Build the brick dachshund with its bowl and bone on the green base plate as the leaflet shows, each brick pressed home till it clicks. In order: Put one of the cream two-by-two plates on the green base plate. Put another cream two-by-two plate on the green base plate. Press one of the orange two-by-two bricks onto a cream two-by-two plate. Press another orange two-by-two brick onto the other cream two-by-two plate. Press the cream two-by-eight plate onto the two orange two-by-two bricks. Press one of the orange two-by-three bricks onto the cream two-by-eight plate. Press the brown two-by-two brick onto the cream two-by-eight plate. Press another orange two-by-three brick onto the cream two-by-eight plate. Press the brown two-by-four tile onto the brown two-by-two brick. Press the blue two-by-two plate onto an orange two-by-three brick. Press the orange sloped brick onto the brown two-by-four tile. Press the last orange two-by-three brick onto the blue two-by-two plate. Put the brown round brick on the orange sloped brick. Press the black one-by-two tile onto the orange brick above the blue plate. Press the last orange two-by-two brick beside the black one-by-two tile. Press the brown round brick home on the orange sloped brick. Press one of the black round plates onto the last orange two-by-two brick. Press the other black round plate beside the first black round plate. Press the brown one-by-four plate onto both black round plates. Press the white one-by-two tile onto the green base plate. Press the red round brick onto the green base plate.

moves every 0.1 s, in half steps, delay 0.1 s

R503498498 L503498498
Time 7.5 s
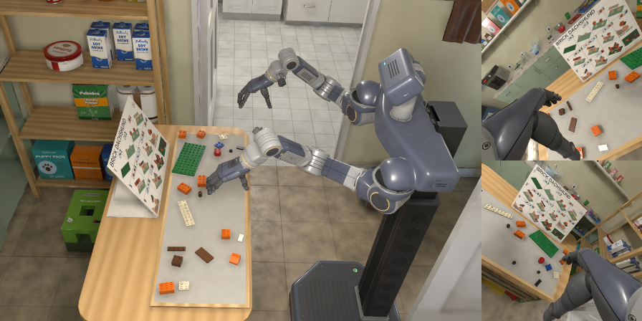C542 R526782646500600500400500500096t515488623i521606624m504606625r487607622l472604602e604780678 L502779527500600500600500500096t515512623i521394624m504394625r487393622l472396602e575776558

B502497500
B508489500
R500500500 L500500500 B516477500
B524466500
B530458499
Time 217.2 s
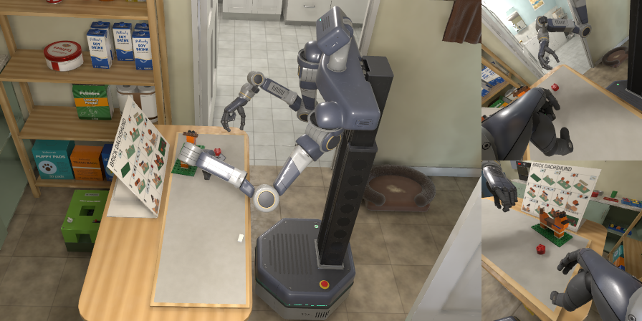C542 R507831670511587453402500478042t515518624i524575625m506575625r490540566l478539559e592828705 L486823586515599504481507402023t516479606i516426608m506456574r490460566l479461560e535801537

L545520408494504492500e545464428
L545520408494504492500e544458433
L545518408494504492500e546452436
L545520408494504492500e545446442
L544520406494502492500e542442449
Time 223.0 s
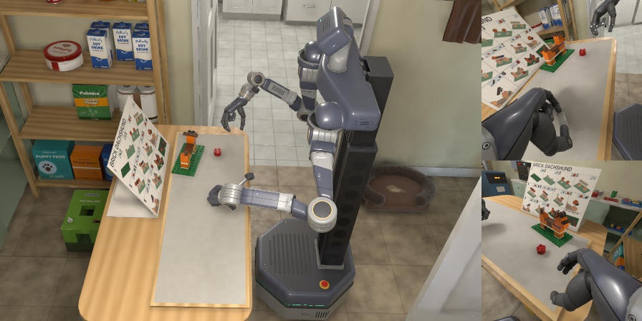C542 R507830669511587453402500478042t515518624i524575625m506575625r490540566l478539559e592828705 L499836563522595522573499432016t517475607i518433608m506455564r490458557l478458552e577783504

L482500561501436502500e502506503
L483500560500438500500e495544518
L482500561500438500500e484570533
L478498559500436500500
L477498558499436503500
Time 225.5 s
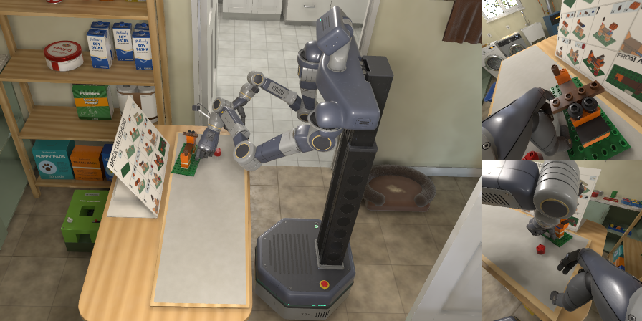C542 R507830670511587453402500478042t515518624i524575625m506575625r490540566l478539559e592828705 L469840632469595506519500598016t517475607i518433608m506455564r490458557l478458552e520797586

hold
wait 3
L502498496
hold
hold
L504500495
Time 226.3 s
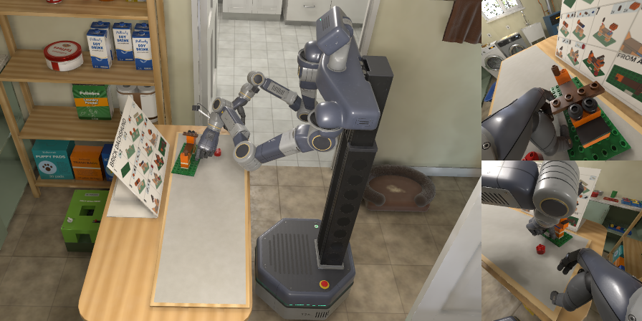C542 R507830670511587452402500478042t515518624i524575625m506575625r490540566l478539559e592828705 L469840632469595506518500598016t517475607i518433608m506455564r490458557l478458552e520797585

hold
L502502496
hold
L503502498
L503504498
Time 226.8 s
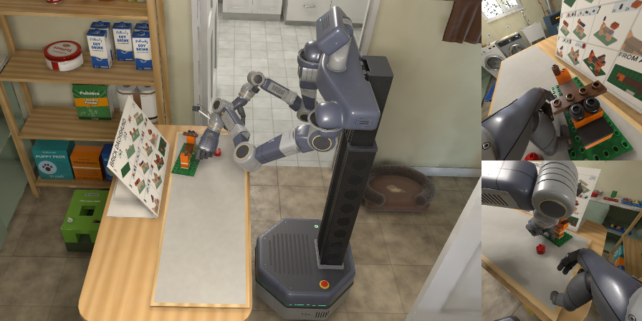C542 R507830670511587452402500478042t515518624i524575625m506575625r490540566l478539559e592828705 L469841631469595506518500598016t517475607i518433608m506455564r490458557l478458552e520797585

hold
hold
hold
hold
L502502499t499495497i501507497
L502506499m500500499r500500499
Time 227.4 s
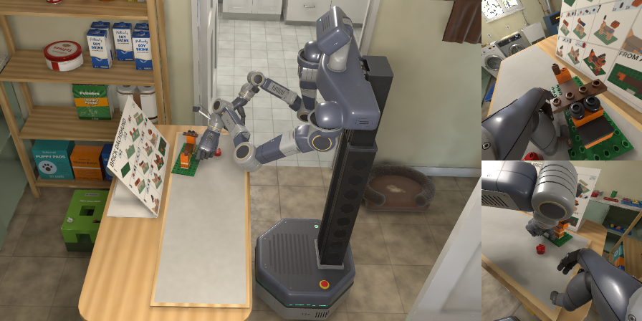C542 R507830670511587452402500478042t515518624i524575625m506575625r490540566l478539559e592828705 L469841631469595505518500598016t517475607i518433608m506455564r490458557l478458552e520797585

L501510497r500499499
L501512497l500500499
L499512498t499495498
L499514498
hold
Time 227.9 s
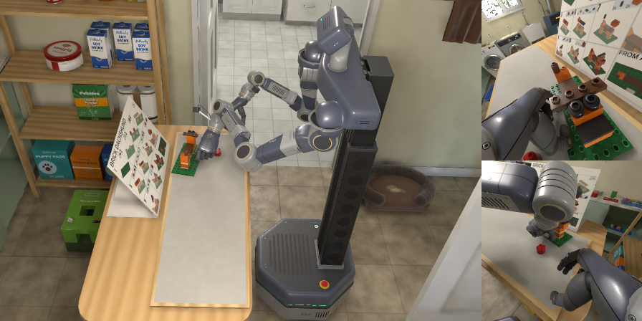C542 R508830670511587452402500478042t515518624i524575625m506575625r490540566l478539559e592828705 L469842631469595506518500598016t517475606i517432608m506455563r490457556l478458551e521798585

hold
L498516497
L498518497
hold
L498520497
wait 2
L498510497t500497499i500504499
L498500497t500500501i500501500
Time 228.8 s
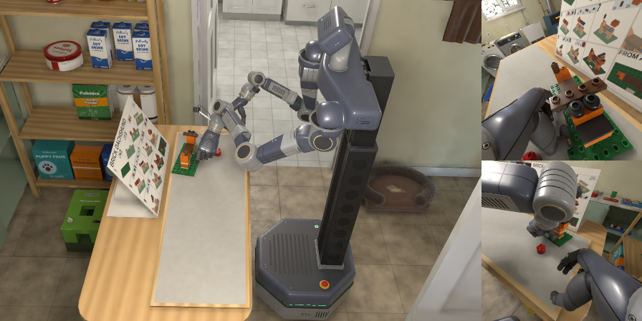C542 R508830670511587452402500478042t515518624i524575625m506575625r490540566l478539559e592828705 L469842631469595506519500598016t517475606i517432607m506455563r490457556l478458551e521798585

L498498497t500502500i500499500
L501496497500498500500t500504501i500497500
L503490498
L504482499t500501500i500497500m500500501
L504484499t500500499m500501505r500500503l500501501
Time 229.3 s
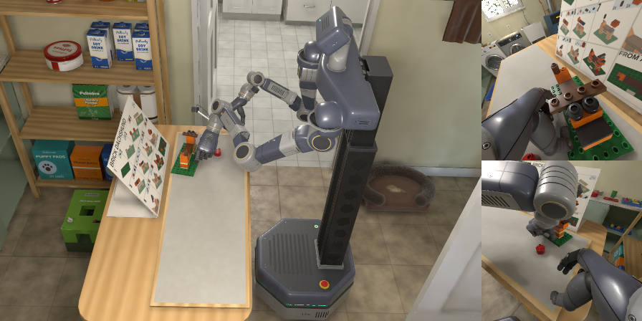C542 R507831670511587452402500478042t515518624i524575625m506575625r490540566l478539559e592828705 L469841631470595505518500598020t517478607i517430608m506455563r490457556l478458551e520797585

Lm500502507r500502506l501502505
Lm500501507r500504505l500501504
Lt500500501m500500506r500502505l500501503
Lt500496501i500504500m500499504r500501505l501501505
L504500499i500505500
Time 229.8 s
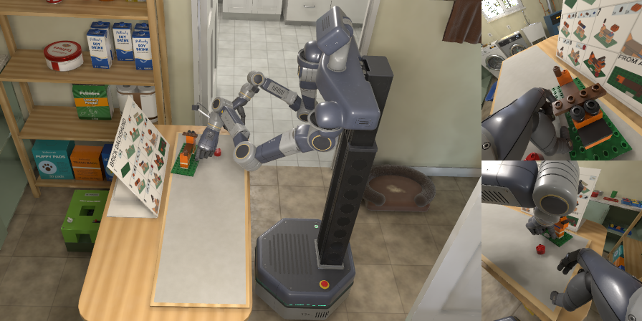C542 R507830670511587452402500478042t515518624i524575625m506575625r490540566l478539559e592828705 L469840631470595506518500598020t517478606i517428608m506457572r490460563l478460555e520797585

Lt500496500i500505500
L506500498i500505500l500500501
Lt500498500i500505500
Lt500498500i500505500
Lt501497500i501505500
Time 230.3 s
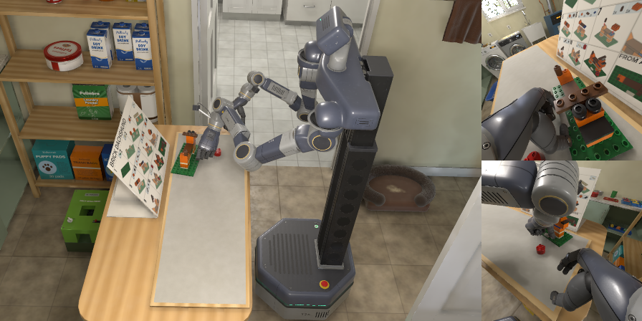C542 R507830670511587452402500478042t515518624i524575625m506575625r490540566l478539559e592828705 L470840631470595505518500598012t517473607i518436608m506456574r490460566l479461560e520797585

Lt501497500i501505500
Lt500496500i500505500
Lt500496500i500505500
Lt500496500i501505500
L502500499t500497500i501505500
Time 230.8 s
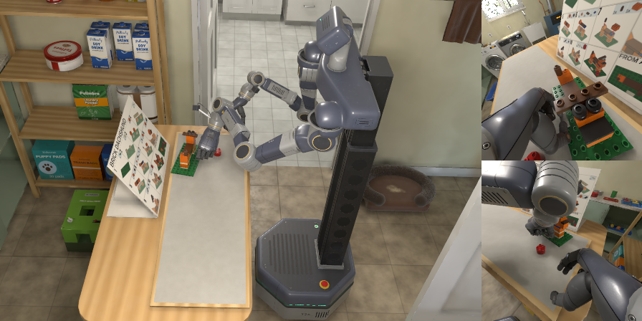C542 R507830670511587452402500478042t515518624i524575625m506575625r490540566l478539559e592828705 L469840631470595505518500598003t518467607i518443608m507456574r490460566l479461560e520797585

Lt500497500i501504500
L502508499t500497500
L503514498t500496500i500501500
L502518499t500495500
L500518500t500496500
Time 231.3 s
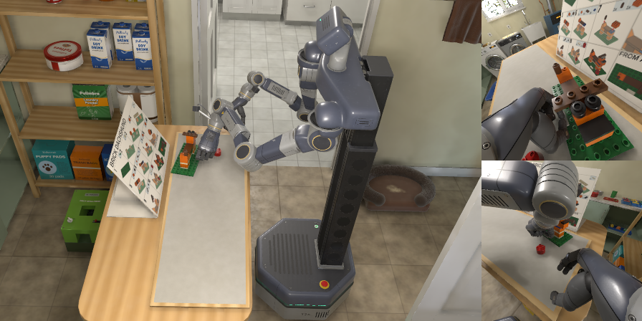C542 R507830670511587452402500478042t515518624i524575625m506575625r490540566l478539559e592828705 L469841631470595505518500598000t518462607i520449608m506456574r490460566l479461560e521798585

L501522497t500496500
L498526497e500502500
L498528497t500500499i500502499r500500499l500500499
Lt500497498i501505498m500500497r500500497l500500498
Lt500495498i501507498l501500497
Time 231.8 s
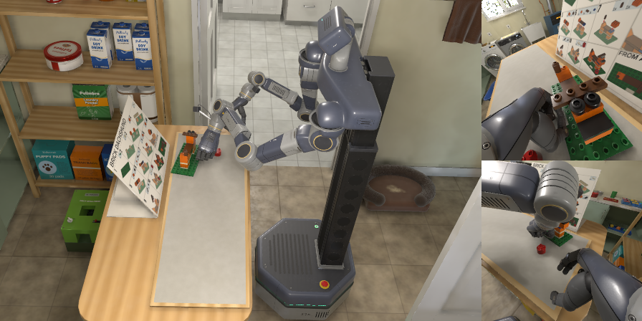C542 R508830670511587452402500478042t515518624i524575625m506575625r490540566l478539559e592828705 L469842632468595506518500598000t518459605i520448606m506456574r490460566l479461559e521797586

L501524497m500500497r500500497
L501520497t500495499i500505499m500500497l501500498
L499508498t499500502i499499501m500500499l500499500
L501490497t499509503i498487502m500500503r500500502l500500501
L501470494499504498500t499517502i497479502m500501504r500499503l500500503
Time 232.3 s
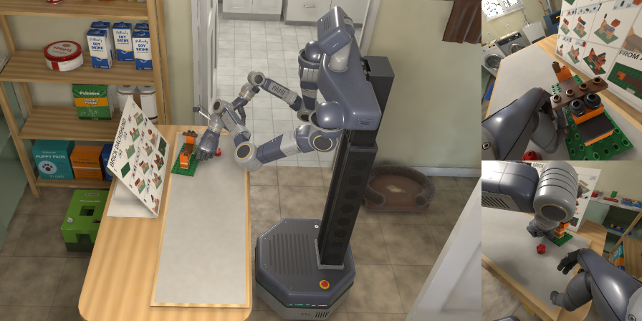C542 R508831670511587452402500478042t515518624i524575625m506575625r490540566l478539559e592828705 L469842632469595506518500598000t518460604i520449606m507456569r490460562l479461556e520797586

L501454487500510500500t499517501i498481501r500500502l500500502
L502446464498528497500m500500502r500500502l500500502
R503498493500502500500 L501444441497548492500e490488405
R491498477500512500500 L499450432497558492500t500502500e496486389
R481500459500526500500 L500460437496560491500e505484392
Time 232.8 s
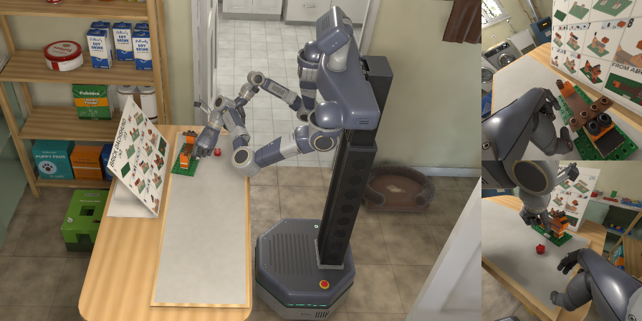C542 R507830670511587452402500479042t515518624i524575625m506575625r490540566l478539559e592828704 L469831625474596510538500593022t517479606i517427608m507457574r490460566l479461559e518795573

R474500445502544499500e498514448 L500464444494560492500e511482400
R468496437502556499500e495508472 L498464448493560493500
R469496434501562502500e487508478 L499466450491560494500
R471496437499564503500e484514428 L500466454491560494500
R470494443499560503500e493514364 L501468456492556496500
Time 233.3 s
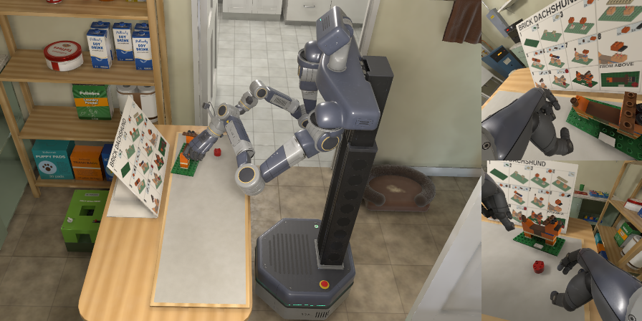C542 R499830655491588452402501520042t515518624i524575625m506575625r490540566l478539559e590831695 L469821610489598515582500558023t517480606i517426608m507457574r490460566l479461560e522790546

R472496446501554502500e504498331 L500470458493552497500
R479504449502544499500e512484353 L500472458493554497500
R480506458502532499500e506478393 L501468456492558498500
R486504476503520501500 L501464453490560500500
R494502492 L500462451488560501500
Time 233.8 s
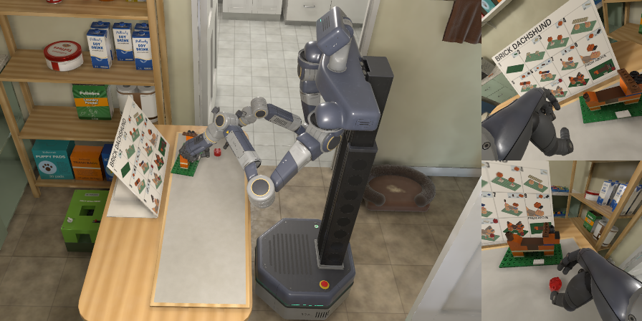C542 R491830640471587461420501560042t515518624i524575625m506575625r490540566l478539559e591830659 L469813598499599511600500508023t517480606i517426608m507457574r490460566l479461560e531784527

L501460448490558502500
L501458446492556503500
R502500503 L501464448492548503500
L502476457494536502500
L502486474497522502500
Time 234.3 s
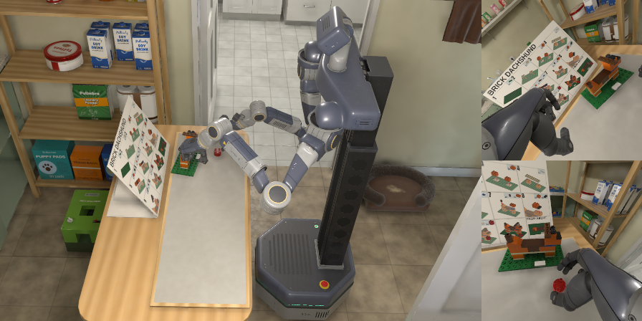C542 R490830639469588463422500563042t515518624i524575625m506575625r490540566l478539559e591829657 L468802583501600502591500458023t517480606i517426608m507457574r490460566l479461560e541779516

L502494492
L503498501
hold
hold
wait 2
R502500503 L502500506
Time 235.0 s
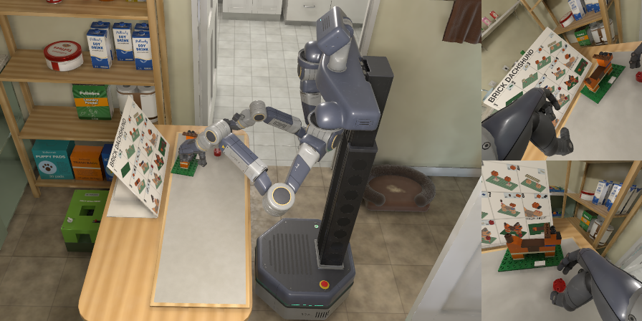C542 R490830639469588463422500563042t515518624i524575625m506575625r490540566l478539559e591829657 L468801579500600500586500449023t517480606i517426608m507457574r490460566l479461560e543779515

hold
hold
R502498503
hold
R502502503
R502514506500502500500
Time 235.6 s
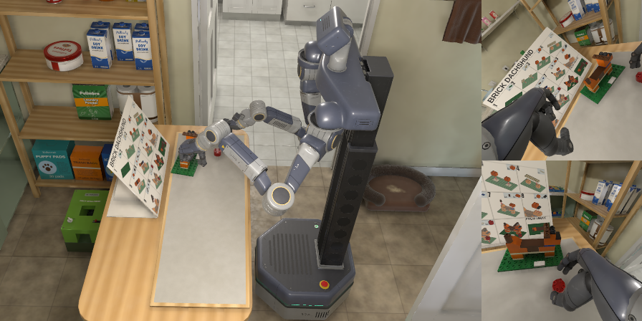C542 R490830640469588463422500563042t515518624i524575625m506575625r490540566l478539559e591829657 L468801579500600500586500449023t517480606i517426608m507457574r490460566l479461560e542779515

R503526508
R503532508498502501500
R502530506
R502522503
R503514501
